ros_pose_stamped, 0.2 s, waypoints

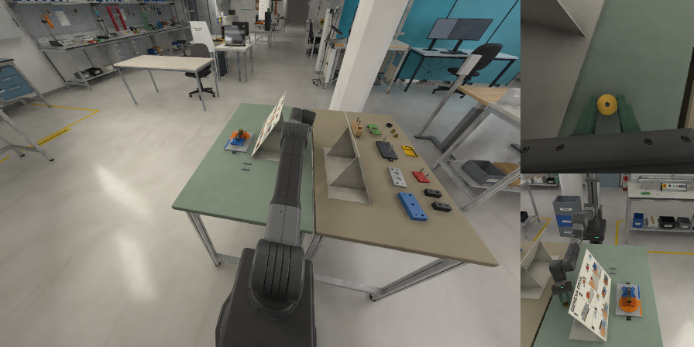R 938 -35 34, 47 18 -86, 35 -94 0, 26. Base. Camera -85 15 675, 70 13 -70, 19 -98 0
pose: {position: {x: 0.9385, y: -0.0345, z: 0.0335}, orientation: {x: -0.950, y: -0.172, z: -0.257, w: 0.048}}
gripper: {position: 0.0260}
base: {forward: 0.0000, left: 0.0000, turn_left: 0.000}

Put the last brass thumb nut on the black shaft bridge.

pose: {position: {x: 0.9097, y: -0.0383, z: 0.0606}, orientation: {x: -0.950, y: -0.172, z: -0.255, w: 0.049}}
gripper: {position: 0.0000}
base: {forward: 0.0000, left: -0.0002, turn_left: 0.000}
